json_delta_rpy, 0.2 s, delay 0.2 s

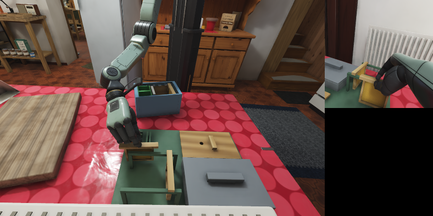R 483 582 138, -24 50 -83, 48 80 35, 0, tips 20 46 146, 22 69 148, 8 52 82, -14 49 73. Base. Camera 600 904 539, -43 -67 -60, -86 50 5

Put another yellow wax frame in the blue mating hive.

{"arm": {"position": {"x": -10.6, "y": -10.7, "z": 22.1}, "rotation": {"roll": 0.1, "pitch": 0.3, "yaw": -2.9}, "thumb": {"thumb_x": -0.7, "thumb_y": 1.6, "thumb_z": -0.5}, "index": {"index_x": -0.4, "index_y": -0.9, "index_z": 0.1}, "middle": {"middle_x": 0.0, "middle_y": 0.0, "middle_z": -1.2}, "ring": {"ring_x": 0.0, "ring_y": 0.3, "ring_z": -1.0}}}
